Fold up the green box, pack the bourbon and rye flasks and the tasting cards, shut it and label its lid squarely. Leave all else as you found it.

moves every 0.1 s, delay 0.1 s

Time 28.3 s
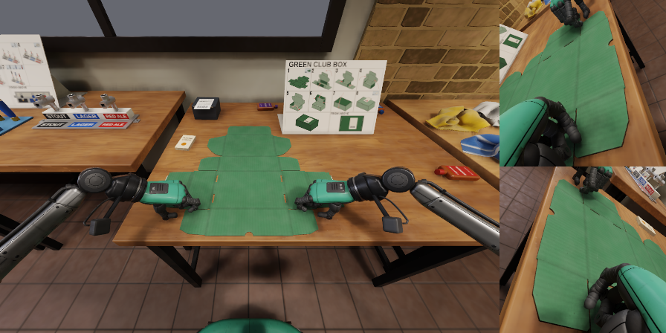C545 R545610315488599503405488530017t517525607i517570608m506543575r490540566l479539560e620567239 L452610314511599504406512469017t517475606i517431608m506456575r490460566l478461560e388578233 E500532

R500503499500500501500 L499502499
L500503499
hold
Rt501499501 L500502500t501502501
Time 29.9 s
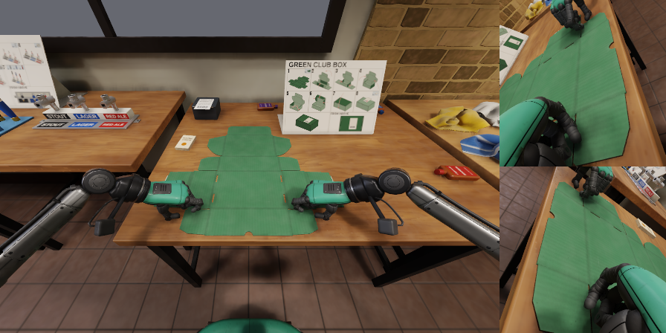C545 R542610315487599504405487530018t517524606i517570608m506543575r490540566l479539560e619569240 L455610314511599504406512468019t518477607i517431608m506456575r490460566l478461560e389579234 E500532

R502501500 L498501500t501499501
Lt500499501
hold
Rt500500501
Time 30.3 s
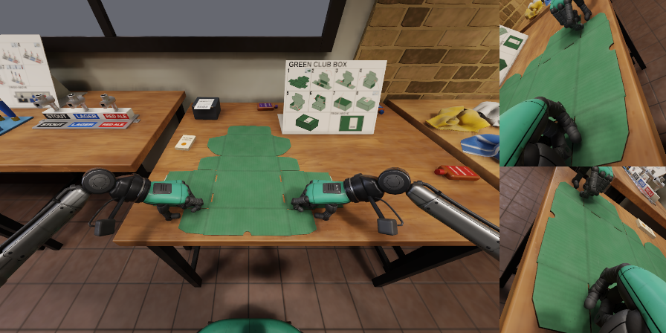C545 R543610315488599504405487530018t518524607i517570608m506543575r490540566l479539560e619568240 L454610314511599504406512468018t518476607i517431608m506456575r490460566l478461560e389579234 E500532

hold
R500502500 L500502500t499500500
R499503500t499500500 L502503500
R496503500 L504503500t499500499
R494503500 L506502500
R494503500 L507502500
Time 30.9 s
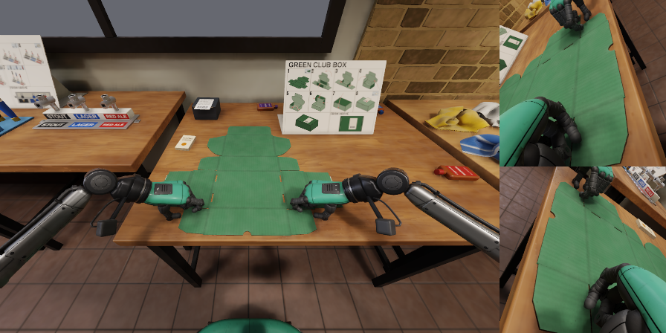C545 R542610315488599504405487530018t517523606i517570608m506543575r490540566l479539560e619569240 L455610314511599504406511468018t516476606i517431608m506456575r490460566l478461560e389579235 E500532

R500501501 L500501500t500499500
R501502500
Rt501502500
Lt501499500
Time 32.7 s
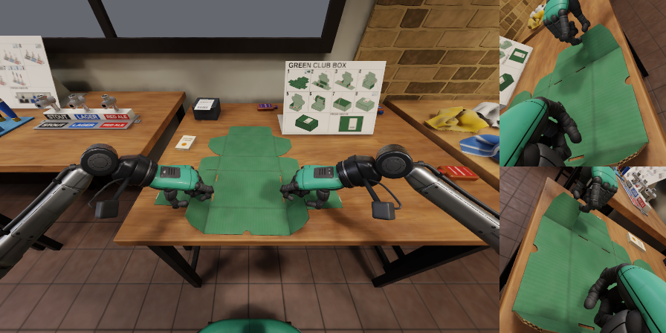C545 R529594314488599504406487531014t516527603i517570608m506543575r490540566l479539560e613572251 L467594314511599504405512470016t517474603i517431608m506456575r490460566l478461560e393580247 E500532

R464509500501500503500t502501502 L537508500501500496500t501499502
R468517500502500506500t502498503 L533516500502500494500t500502503
R475523500502500507500t501496503 L525522499502500493500t500503504
R483524499502500506500t500496503 L517524499502500494500t499503503
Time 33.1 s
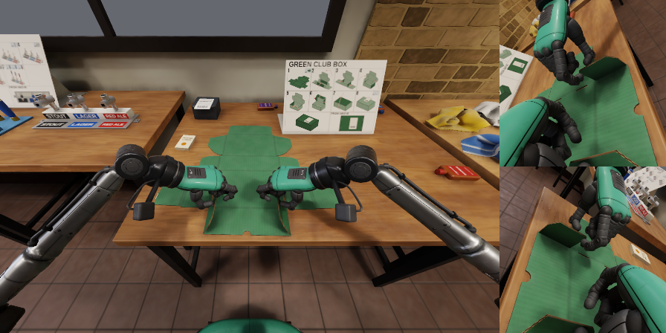C545 R515598314482598506407481531012t519529604i517570608m506543575r490540566l479539560e606579253 L482598314517598505406518470014t518472604i517431608m506456575r490460566l478461560e400586248 E500532

R491523499502500505500t499496503 L509524499502500495500t499503503
R497520500t499496502 L503520500502500497500t499503502
R500512500501500502500t499496502 L500512500
R500500500t499497501 L499501500
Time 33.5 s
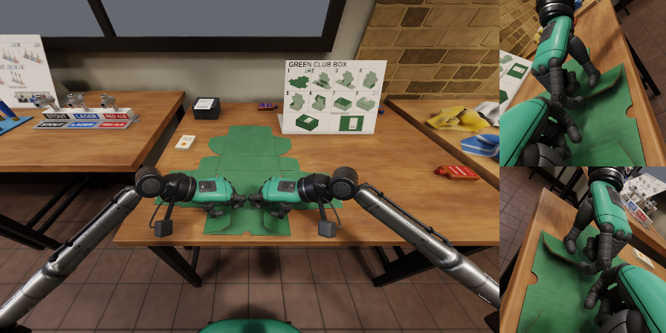C545 R511606314477597507408476530016t519525607i517570608m506543575r490540566l479539560e605582250 L486606314522597507407524471016t517475607i517431608m506456575r490460566l478461560e401588244 E500532

R501481501499500498500t499497501 L499480501499500501500
R503459503498500496500t499498501 L498459504499500503500t500502501
R506448507498500495500t499499500 L495449507499500505500
R510453513498500495500t499501499 L491453512498500505500t500500499
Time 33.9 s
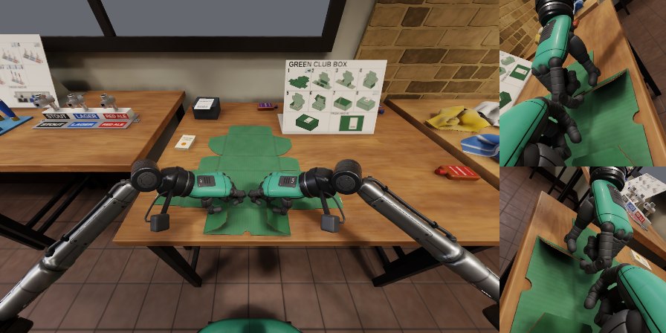C545 R512596315480598506407479530019t517522608i517570608m506543575r490540566l479539560e605578256 L485596315520598507407521471018t517476608i517431608m506456575r490460566l478461560e401584252 E500532

R518472525499500495500t500502499 L483471526498500504500t500499499
R525491537499500497500 L475491538499500503500t500499499
R529501543499500498500 L471501544499500503500
R530503544499500498500 L471504545
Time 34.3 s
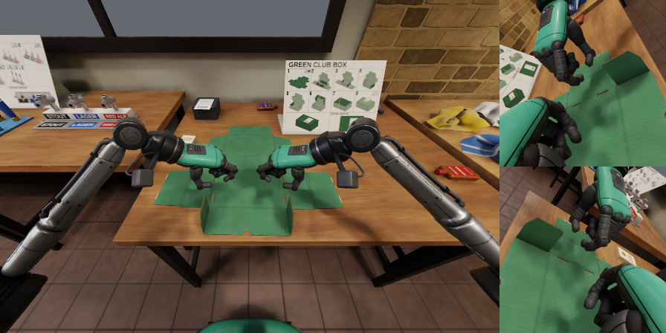C545 R521586327485599504406485531017t517524607i517570608m506543575r490540566l479539560e603574264 L476586327514599505406515470017t517476607i517431608m506456575r490460566l478461560e402579262 E500532

R530505544499500497500 L472506544500500502500
R529508543 L472508544500500502500
R527514543 L474513544
R524519543 L477518544500499501500
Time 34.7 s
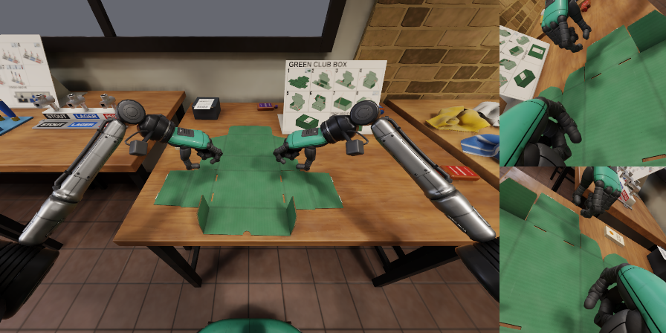C545 R534589346488599503406488531017t517524607i517570608m506543575r490540566l479539560e599571272 L464589346512599503405512470017t517476607i517431608m506456575r490460566l478461560e406574270 E500532

R522522542501500500500 L478522543
R520524540 L480525540
R515528530 L485529530
R509531518501501500500 L491531519502500500500
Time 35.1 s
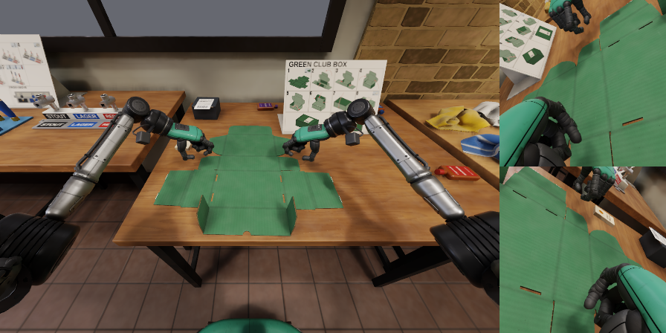C545 R543599364487599503406487531017t517524607i517570608m506543575r490540566l479539560e591569279 L455599364512599502405512470017t517476607i517431608m506456575r490460566l478461560e413570279 E500532

R504529508 L496528509
R502523502 L499523502
R500513500501500500500 L500513499
L500505499
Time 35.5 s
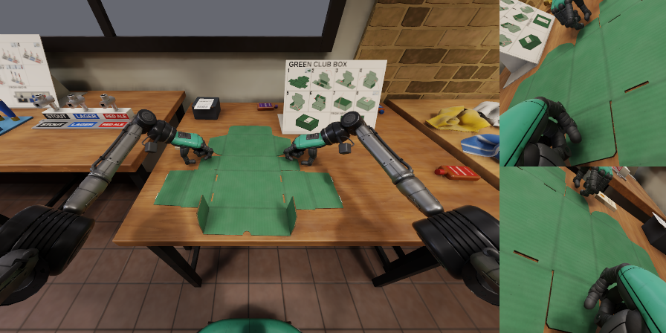C545 R545609367487599503406487531017t517524607i517570608m506543575r490540566l479539560e588570280 L453609367512599504405513470017t517476607i517431608m506456575r490460566l478461560e416571279 E500532

hold
hold
R496502498 L504501501
R493501497500501500500 L508500501499501500500
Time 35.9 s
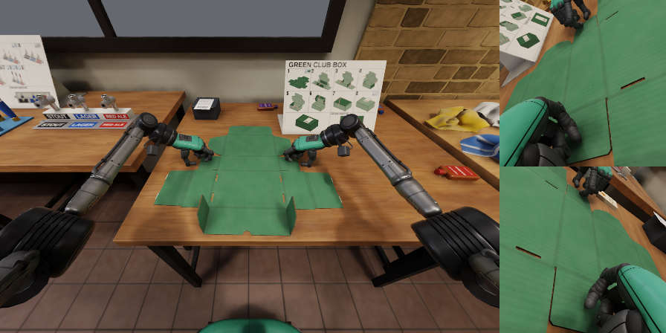C545 R545610367487599504406487531017t517524606i517570608m506543575r490540566l479539560e588571280 L453610367512599504405512470017t516475606i517431608m506456575r490460566l478461560e416572279 E500532

R492501498 L509500501
R494500500 L508499501t501500501
R495496500 L506496500
R495491499 L505492500
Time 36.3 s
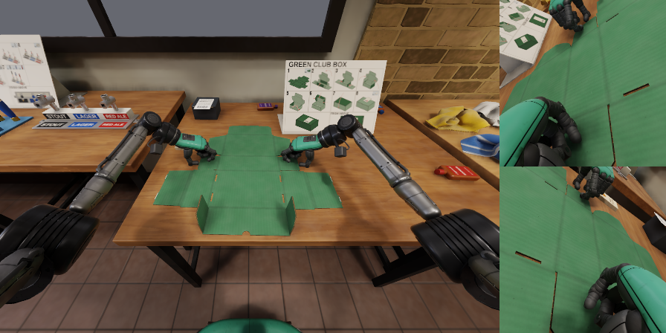C545 R542610367488599504406487532019t516523607i517570608m506543575r490540566l479539560e588571279 L456609368511599503405512471018t516477607i517431608m506456575r490460566l478461560e417571280 E500532

R494486500 L506487500
R492482500t501504498 L508483499
R488480499 L512480499t502497497
R483478499t502506497 L516478499t502496497
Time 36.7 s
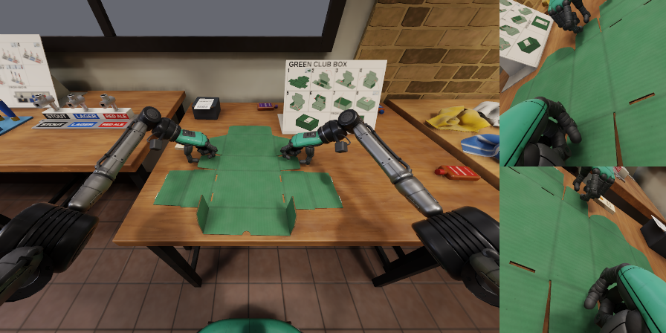C545 R541604367488599504406487532021t515521608i517570608m506543575r490540566l479539560e588570280 L457604368511599503405511471020t516479609i517431608m506456575r490460566l478461560e417570281 E500532

R475478500 L525477499t503495496
R467480500t503507498 L532480499t503495497
R461489500t503506498e488496509 L538488499t503495498
R460498501t503505499 L539497499500500499500t503497501
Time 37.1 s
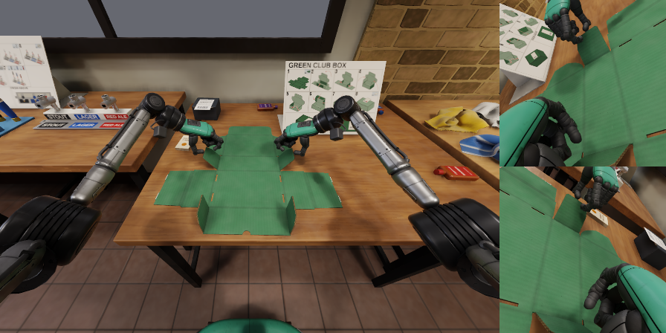C545 R531594367487599505406487532016t516525604i517570608m506543575r490540566l479539560e585567284 L467594368511599504405512471016t517475603i517431608m506456575r490460566l478461560e421568284 E500532

R462508501501500503500t502502501 L538507499501500497500
R466516501502500506500t502499503 L535516499502500495500t502501504
R474524500502500507500t501497503 L527524499502500493500t500503503
R482525499502501506500t500497503 L519525499502500493500t499503502
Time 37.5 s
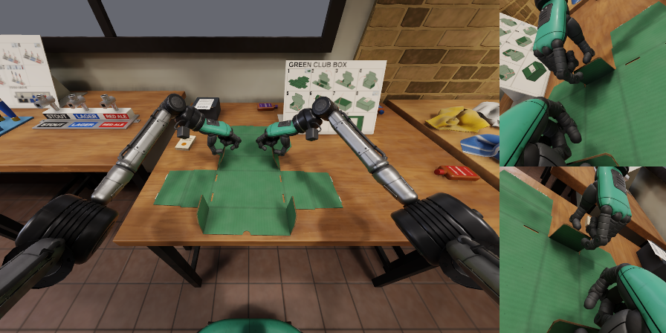C545 R516598367482598506407481531013t519529604i517570608m506543575r490540566l479539560e578571284 L482598367516599505406517472014t519473605i517431608m506456575r490460566l478461560e427572283 E500532

R491524499502501505500t499496503 L509525498501499495500
R497520500502500504500t499496503 L503521499501499497500t499502501
R500512500t499497502 L500512500501500498500t499502501
R500500499500500500500t499498501 L500500500t499502501
